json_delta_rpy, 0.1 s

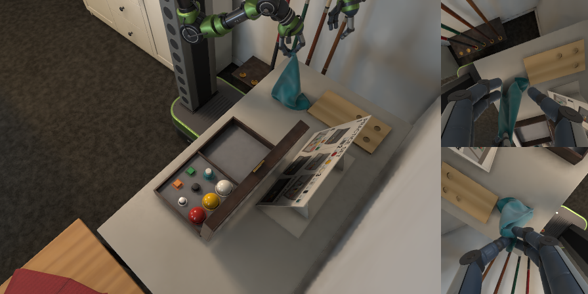R 508 -33 268, 15 7 -99, -80 -57 -17, 0, tips 0 -12 144, 12 4 147, -12 3 146. L 603 131 318, 0 0 -100, 91 -42 0, 42, tips 0 30 146, 12 -29 147, -12 -29 147. Base. Camera 946 -882 1120, -36 36 -86, 74 68 -3

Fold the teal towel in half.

{"right": {"position": {"x": 3.3, "y": -3.8, "z": -7.9}, "rotation": {"roll": -0.9, "pitch": 1.9, "yaw": 0.0}}}
